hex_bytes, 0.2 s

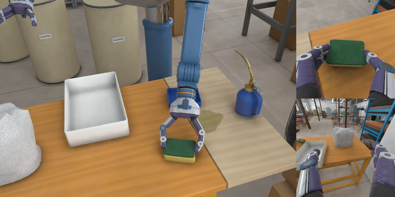R -531 412 1004, 5 18 -98, -99 -9 -6, 126, tips 0 -75 146, 12 74 147, -12 74 147. L 67 648 567, -16 62 -77, -98 -1 19, 83, tips 0 53 146, 12 -46 147, -12 -48 147. Camera 1537, -3 63 78, 100 5 0

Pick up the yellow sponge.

8008008008008008000008008008008008008008008008008008008008008008007B78007B77FF800831801800833801
